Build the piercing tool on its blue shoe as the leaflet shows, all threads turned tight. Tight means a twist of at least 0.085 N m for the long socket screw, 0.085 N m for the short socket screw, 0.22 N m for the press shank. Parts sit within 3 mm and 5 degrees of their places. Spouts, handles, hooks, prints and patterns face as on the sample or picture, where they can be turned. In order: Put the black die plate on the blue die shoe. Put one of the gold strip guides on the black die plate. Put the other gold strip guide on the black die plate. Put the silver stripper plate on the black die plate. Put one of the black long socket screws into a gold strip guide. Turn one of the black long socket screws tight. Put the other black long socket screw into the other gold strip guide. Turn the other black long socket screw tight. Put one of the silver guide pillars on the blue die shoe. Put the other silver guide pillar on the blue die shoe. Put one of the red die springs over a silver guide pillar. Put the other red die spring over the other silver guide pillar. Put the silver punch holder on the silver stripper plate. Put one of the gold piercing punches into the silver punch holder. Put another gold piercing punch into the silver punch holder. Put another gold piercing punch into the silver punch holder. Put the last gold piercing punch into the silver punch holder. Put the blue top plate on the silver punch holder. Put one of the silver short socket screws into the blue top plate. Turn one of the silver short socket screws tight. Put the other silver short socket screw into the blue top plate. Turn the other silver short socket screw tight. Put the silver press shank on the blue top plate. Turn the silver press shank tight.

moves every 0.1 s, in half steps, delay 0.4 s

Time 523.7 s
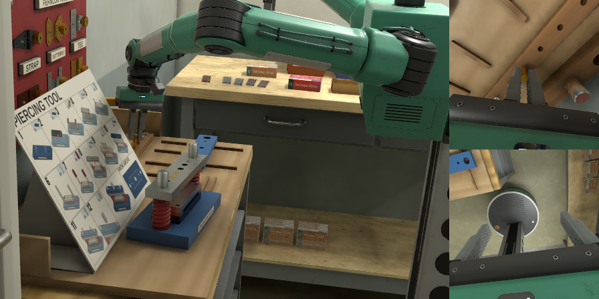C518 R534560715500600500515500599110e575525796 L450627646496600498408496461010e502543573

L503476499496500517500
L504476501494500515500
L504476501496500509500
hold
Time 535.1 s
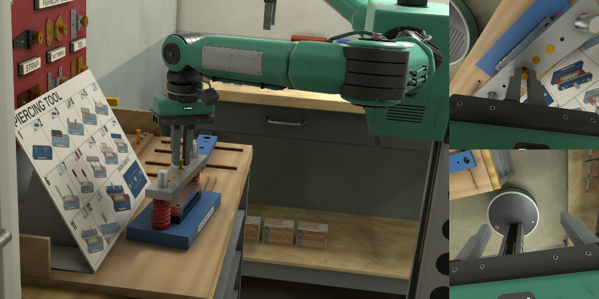C518 R534560715500600500515500599110e574525796 L484609551500600498408499461010e560547498

hold
hold
L503504499
L503500499500500500510
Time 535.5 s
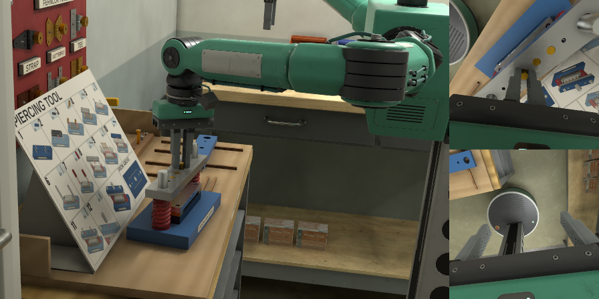C518 R534560715500600500515500599110e574525796 L484610551500600498408499461010e560547498

L503498499500500500509
L504498501
hold
hold
L502490501
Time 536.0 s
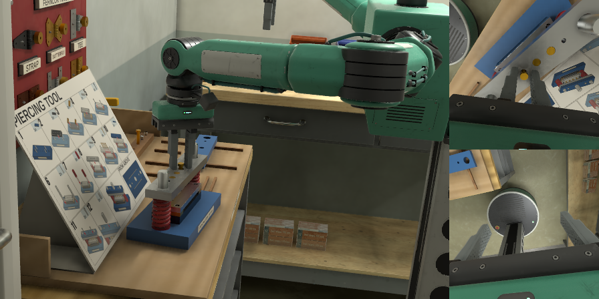C518 R534560714500600500515500599110e574525796 L484610551500600498408500461019e560547498

L501486503
L502488501
hold
L502498501
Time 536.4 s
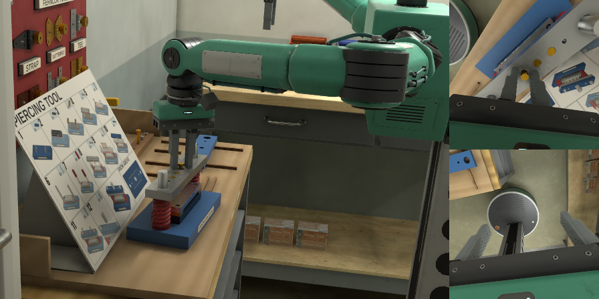C518 R534560714500600500515500599110e574525796 L484610551500600499408500461019e560547498

L502498501500500500481
hold
hold
hold
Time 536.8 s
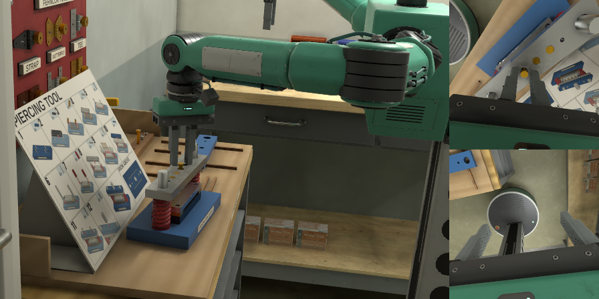C518 R534560714500600500515500599110e574525796 L484608551500600499408500461019e560547498

hold
L502502501
L504506501
L504510501
L503516499
L503520499
L503518499
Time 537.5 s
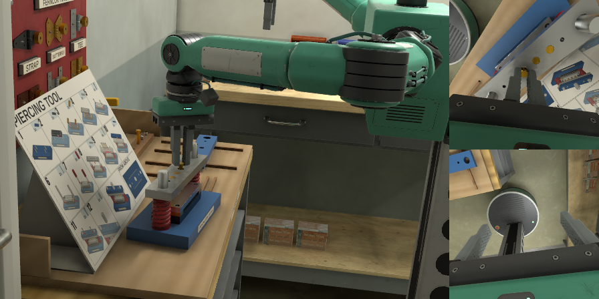C518 R534560714500600500515500599110e574525796 L484608551500600498408500461010e560547498

L503514499
hold
hold
hold
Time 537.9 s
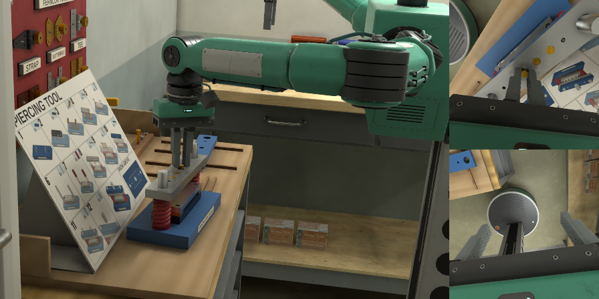C518 R534560715500600500515500599110e574525796 L484610551500600498408499461010e560547498

L503504499500500500510
L503498499500500500508
L503494499e499490502
L503488502503500499500
L503486502
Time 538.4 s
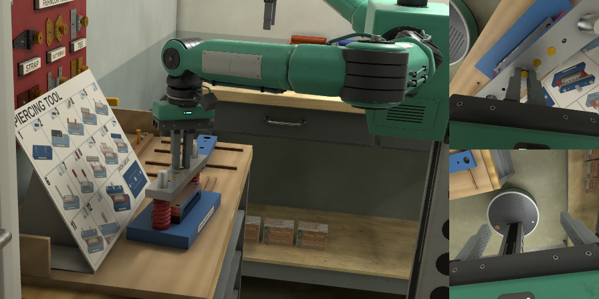C518 R534560715500600500515500599110e574525796 L484610551500600498408499461012e560547498

L503488502502500501500
hold
L502496501500500500482
hold
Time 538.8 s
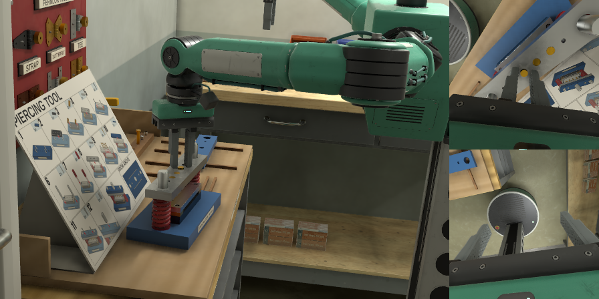C518 R534560714500600500515500599110e574525796 L484609551501600500408500461018e561546498

L502500501
L502504501
L502506501
L504508501
